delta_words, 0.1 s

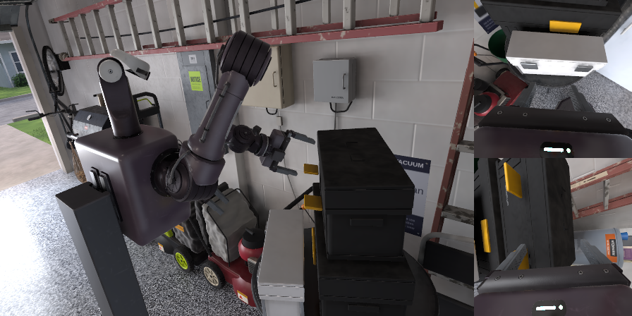R 155 395 892, 87 46 17, 48 -88 -9, 110. L -135 633 1047, 63 77 -14, -22 0 -97, 68. Camera 1749, -5 38 92, 99 12 0

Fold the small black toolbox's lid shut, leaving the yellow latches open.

R left 1 up 1 tipaway 0 L left 1
